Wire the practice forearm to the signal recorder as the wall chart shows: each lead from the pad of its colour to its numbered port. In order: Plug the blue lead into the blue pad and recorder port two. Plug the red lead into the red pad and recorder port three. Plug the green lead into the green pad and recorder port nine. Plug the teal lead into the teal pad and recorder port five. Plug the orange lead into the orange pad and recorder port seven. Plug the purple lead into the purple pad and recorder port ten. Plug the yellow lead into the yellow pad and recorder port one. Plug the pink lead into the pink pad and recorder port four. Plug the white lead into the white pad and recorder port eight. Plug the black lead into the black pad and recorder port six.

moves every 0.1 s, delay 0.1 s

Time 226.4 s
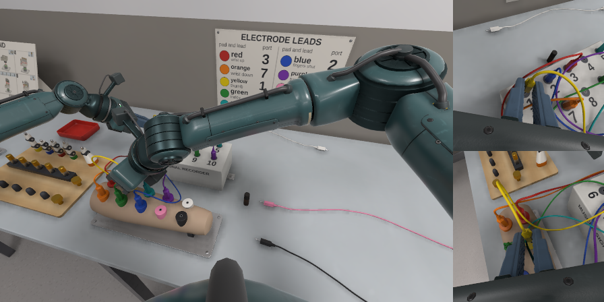C542 R443588326438573530543500590013e551528311 L446589381563564543556500417013e384548288 E500542

R500507500 L499506500
R500506500 L500506500
R500505500 L500506500
R500505500 L500504500
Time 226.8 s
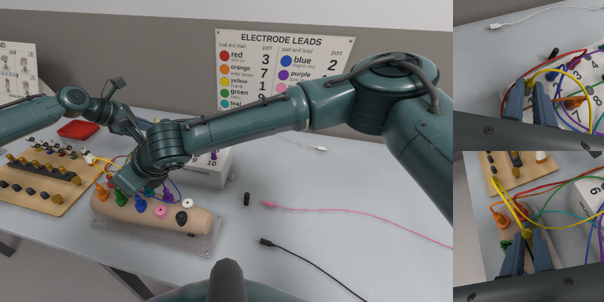C542 R443591326438573530543500590013e550531312 L446592382563564543556500417013e385550288 E500542

R500504500
hold
hold
R500508500 L500507500
R500513500 L500513499
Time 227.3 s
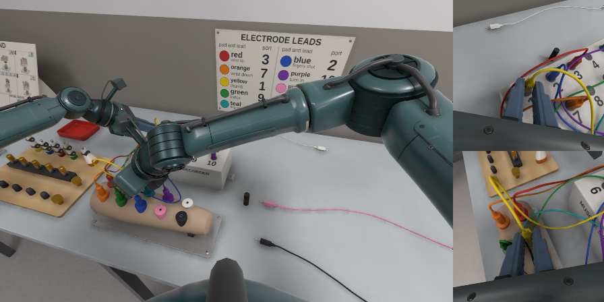C542 R443591326438572530543500590013e550531312 L446592382563564543557500418013e385550288 E500542

R500517500499500499500 L499517499
R500519500e495505500 L500517499
R500517500e497504500 L500517500
Re496505500
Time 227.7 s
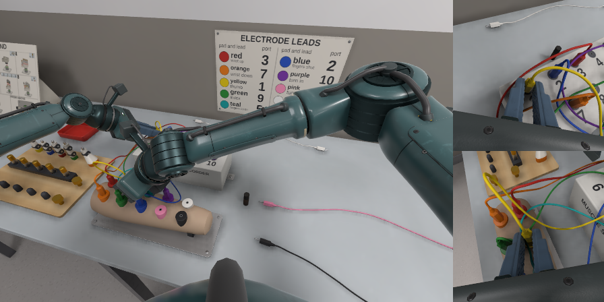C542 R443594327437571531543500590013e550534313 L446595382564563545557501418013e385552289 E500542

R500510500 L499509500
R500506500 L499504500
R500503500 L499501500
R500500500 L499499500
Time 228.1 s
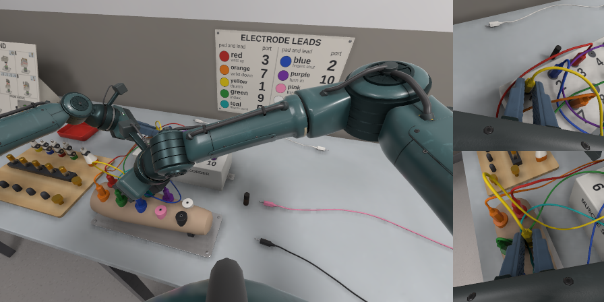C542 R443594326437572530543500590013e550533312 L446595382564563544557500418013e385552288 E500542

L499498500
hold
hold
R500500500500500500510 L499498500500500500510
R500500500500500500507 L499498499500500500507
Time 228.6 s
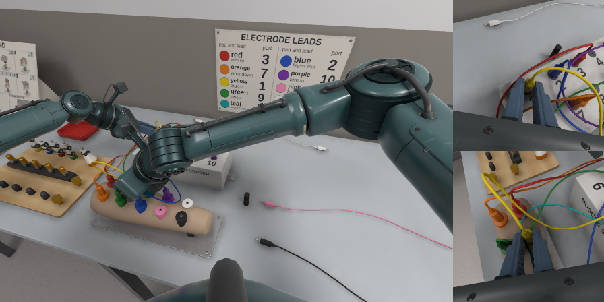C542 R443594326438573529543500590013e550532312 L446595382563564543556500417013e385551288 E500542

hold
hold
hold
hold
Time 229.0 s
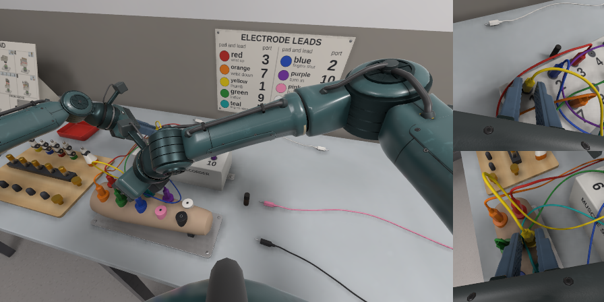C542 R443594326438573529543500590020e550533312 L446595381563564543556500417019e385551288 E500542

L501501501
hold
R501499499 L499499500
R502497499 L498497498
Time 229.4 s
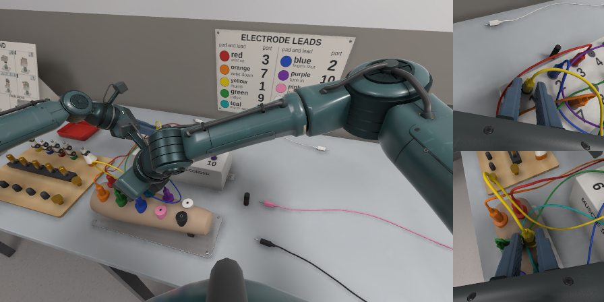C542 R443594326438573529543500590020e550532312 L446595382563564543556500417019e385551288 E500542

R504490498 L496490497
R507481497 L493481495e493488494
R510474497500500499500 L492473494500500501500
R514471498499499498500e514475496 L493469493499500502500
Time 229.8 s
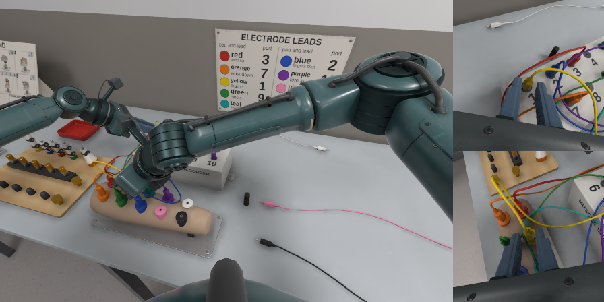C542 R445589325438573529543500590020e553530312 L444590380563564543556500417020e383549286 E500542

R524474501498498496500 L494471492497501504500
R537480504497496492500 L492478488494502508500
R547486505496495489500 L491485485493503511500
R553490505495494488500 L491490483492504512500
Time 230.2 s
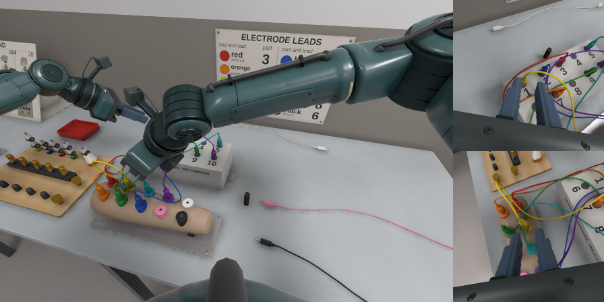C542 R456578325443578526540500591020e562519310 L441578376559570539555500417020e381542285 E500542

R556493506495494487500 L490493482492504512500
R556494506495494487500e533494490 L490493483492503513500
R556494506495494486500 L490492483492503513500
R557495506496494486500 L490492482492504513500e503485502
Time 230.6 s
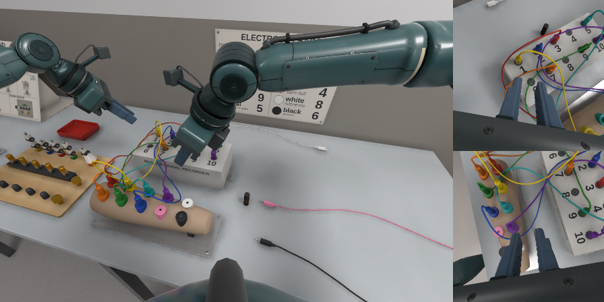C542 R480574327456589515532500595020e578516305 L436574368546584528551500414020e381536285 E500542

R557494506496494486500 L490493482493504513500e503486502
R557494506496494486500 L490493482493503513500e503486501
R557494506497495485500 L490492482493503513500
R558494506498495485500 L490491482493503513500
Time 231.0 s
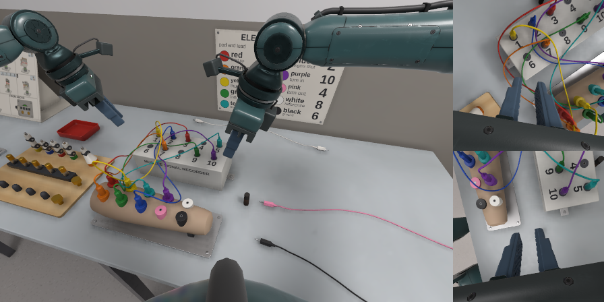C542 R504571330474596506523500597020e590515300 L432571361530594516547500412020e382530285 E500542

R558495507498494485500e518494487 L491493482493504513500
R556495507497494485500e515492487 L492493483493504513500
R552496507497494485508 L497495482493503514508
R545499507498494484500 L507498480493504515500
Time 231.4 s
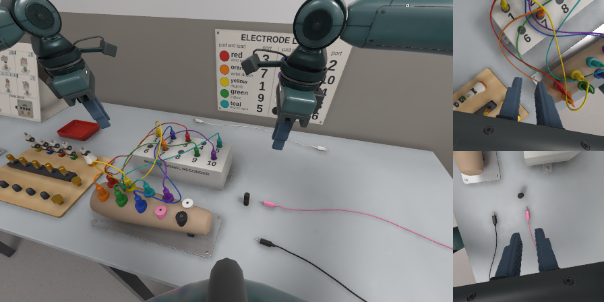C542 R529568332495600501515500599020e598512294 L428568353511599505542500409020e384525286 E500542

R538502508499494483500 L518501479493504516500
R531504508499493482500 L526504478493504517500
R527506508500493482500 L531505478493504518500e528487521
R526507508500493482500 L533505477493504518500e535477520
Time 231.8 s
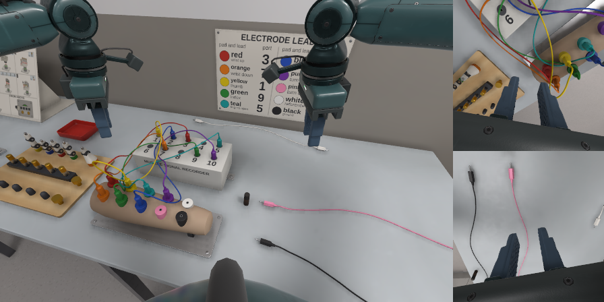C542 R546567335518598499505500600028e599511293 L435568343487599495536500407028e391521292 E500542

R526507507500493482500 L533505477493504517500e542470518
R525506507501492482500 L533505477494504517500e548470516
R524506508502492482500 L533506478494505517500e554474515
R525506508502493482500 L533505478494504517500e557481513
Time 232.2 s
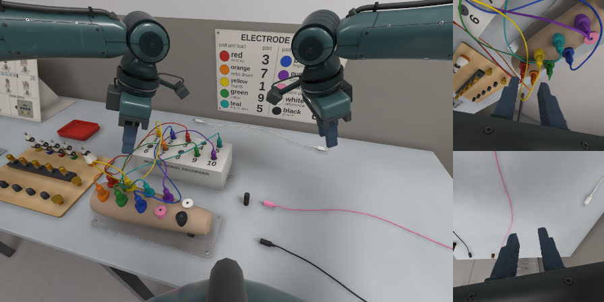C542 R557570338544590502494500600028e595510295 L450570333459591488530500405028e409510300 E500542

R525506507502493483500 L533505478495504517500e559488511
R523506507503493484500 L531505478496504517500e559492507
R519504505503494487500 L526504482496503514500e549498505
R514503504502496490500 L519503488497502510500e536500502
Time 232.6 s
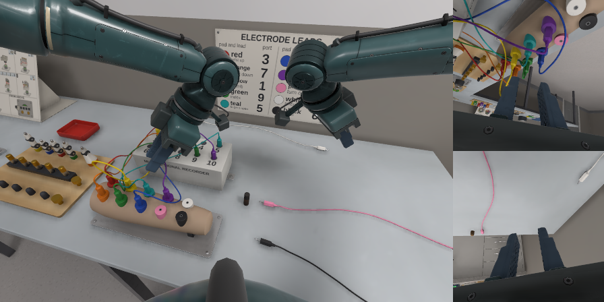C542 R569573342567573512482500598028e593510296 L465573322434573485523501403028e440503305 E500542

R508502503501498494500 L510502493498502505500e522499499
L504501497500501502500e509498498
hold
hold
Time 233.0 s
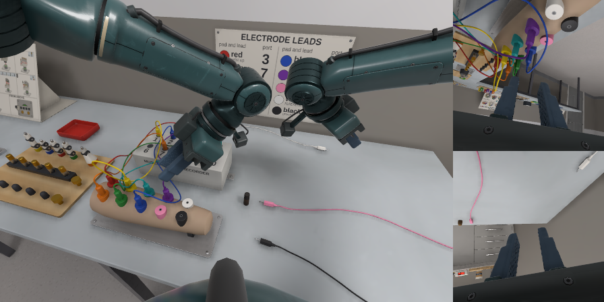C542 R572573343572568515479500598028e593510296 L469574319428568485521500402028e446503304 E500542

hold
B501499496
B502497486
B503495473
B505493459
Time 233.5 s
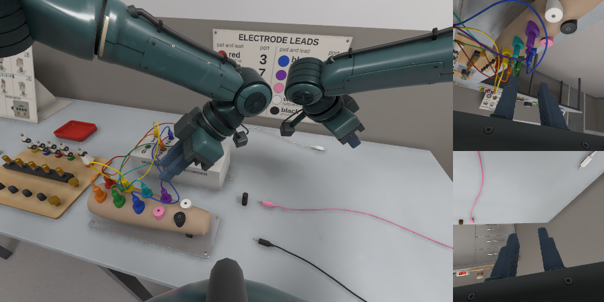C542 R572573343572568515479500598028e593510296 L469574319429568485522501402028e446503304 E500542

B507491447
B508489437
B508488431
B508487430
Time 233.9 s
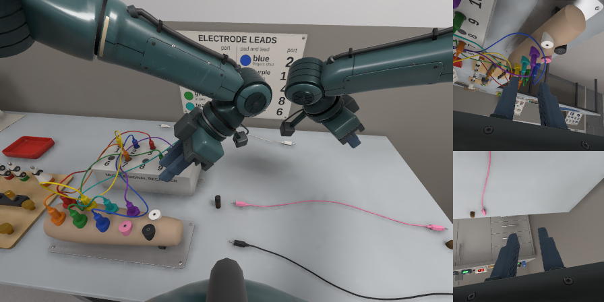C542 R572573343572568515479500598028e593510296 L469574319429568485521501402028e446503304 E500542

B508487430
B508488433
B508490440
B507491449
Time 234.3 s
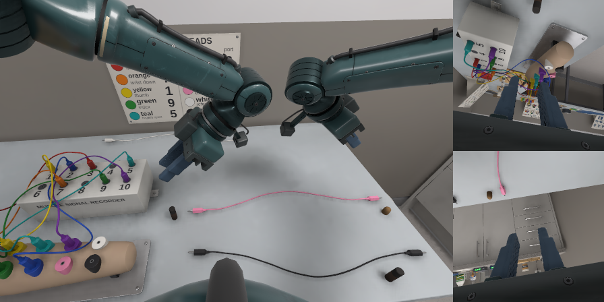C542 R572573343572568515479500598028e593510296 L469574319428568485522501402028e446503304 E500542

B505493459
B503495473
B501498488
hold
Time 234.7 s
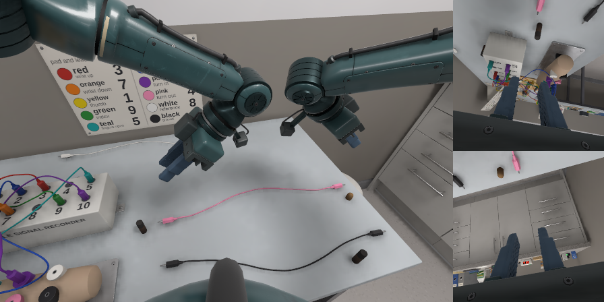C542 R572573343571568515479500598028e593510296 L469574319428568485522501402028e446503304 E500542

hold
hold
hold
hold
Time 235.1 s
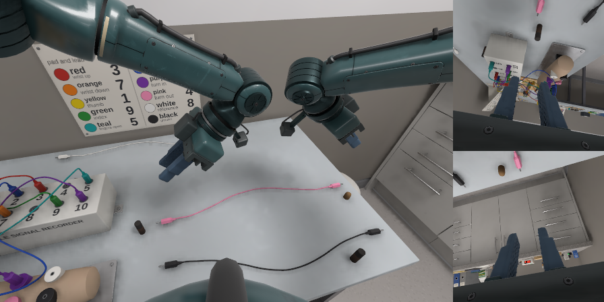C542 R572573343572568515479500598028e593510296 L469574319428568485521501402028e446503304 E500542

hold
R499506500 L500508500
R498515500 L499518500
R496526500 L499531500
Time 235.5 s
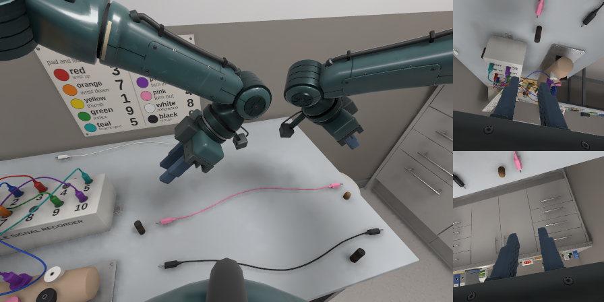C542 R572575343572568515479500598028e593510297 L469576319429568485522501402028e446503305 E500542

R495535500 L498542499
R495540500500499500500 L498548499e508526510
R495543499 L498551499500499500500e510528509
R495540499 L499546499e509529508
